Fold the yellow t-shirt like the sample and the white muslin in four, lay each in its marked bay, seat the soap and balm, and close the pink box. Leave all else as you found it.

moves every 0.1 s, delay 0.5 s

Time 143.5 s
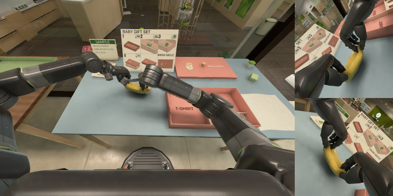C555 R491609349497600505478495598002t516540625i522557627m504558625r488549621l473551609e570591306 L465609358506600502422506437003t514460624i516441626m503442625r488449622l473448609e383554294 E500552

R509476506503494499500 L509475501504494500500
R510477505503494499500 L509476499504494499500
R511479504503494499500 L509478499503494499500
R511479502503494499500 L509480498503494499500e506487504
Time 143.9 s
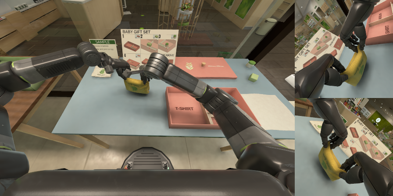C555 R494599352498600508473491596002t516540625i522557627m504558625r488549621l473551609e572586308 L467598360507600506426509434003t514460624i516441626m503442625r488449622l473448609e383551294 E500552

R511481501503494500500 L511482498503494500500
R512482500503494500500 L512483496503494500500
R513484500502494500500 L512484495502494500500
R513485500502495500500 L512485495502494500500
